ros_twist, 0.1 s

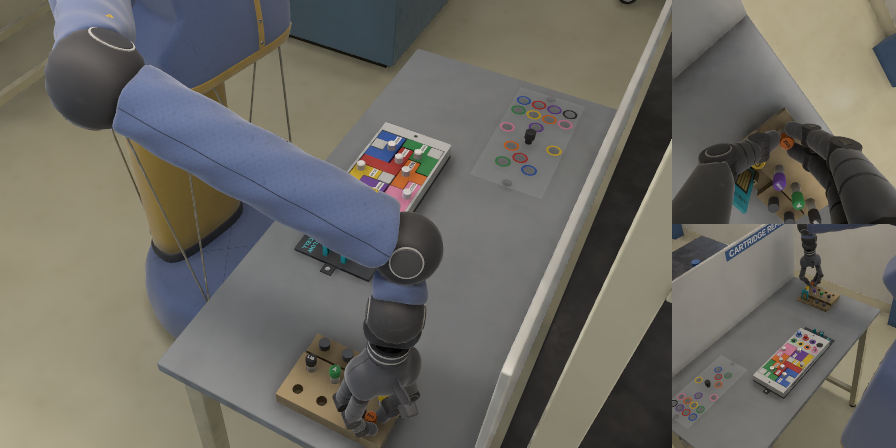R 915 -464 911, -3 -6 -100, -49 -87 6, 6, tips 0 -16 177, 15 10 178, -15 15 178. Base. Camera 1201 -902 1916, -43 52 -74, 76 65 1

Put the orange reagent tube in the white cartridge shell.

twist: {linear: {x: 0.002, y: 0.002, z: 0.088}, angular: {x: 0.00, y: 0.00, z: 0.00}}
gripper: {position: 0.000}
thumb: {thumb_x: 0.000, thumb_y: 0.000, thumb_z: 0.000}
index: {index_x: 0.000, index_y: 0.000, index_z: 0.000}
middle: {middle_x: 0.000, middle_y: 0.000, middle_z: 0.000}
cmd_vel: {linear: {x: 0.000, y: 0.000}, angular: {z: 0.00}}
